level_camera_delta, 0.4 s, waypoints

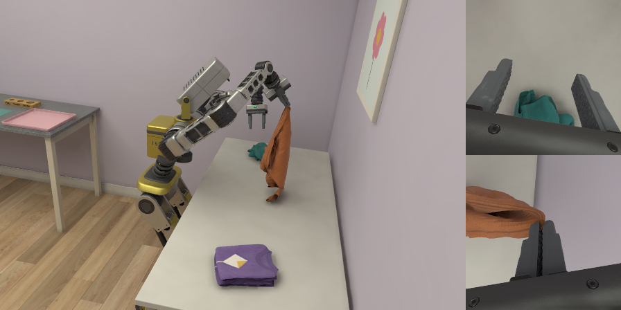R 280 463 1610, 60 75 27, 74 -65 17, 2. L 192 704 1948, 7 90 -42, -89 25 38, 66. Base. Camera 1735, 3 41 91, 100 -8 0

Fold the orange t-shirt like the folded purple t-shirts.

R550557496478486500498 L500500500
